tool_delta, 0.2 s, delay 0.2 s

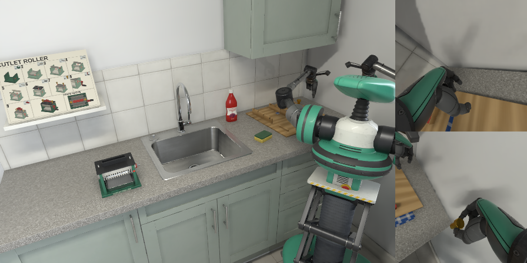R 901 644 1587, -1 100 0, 58 0 81, 11, tips 16 29 124, 16 66 125, 6 45 63, -10 43 56, -22 42 51. L 750 769 1896, 6 99 -8, -43 -4 -90, 33, tips 15 -14 124, 15 -80 125, 6 -44 74, -10 -40 66, -21 -39 59. Base. Camera 1805, -3 47 88, 100 7 0

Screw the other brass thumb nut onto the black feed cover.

R500500500500500500489t501512497i502488497m500500500r500500500l501500500 L425456512505493471499t500499500i499500500m500500501r500500501l500500500 B500500500
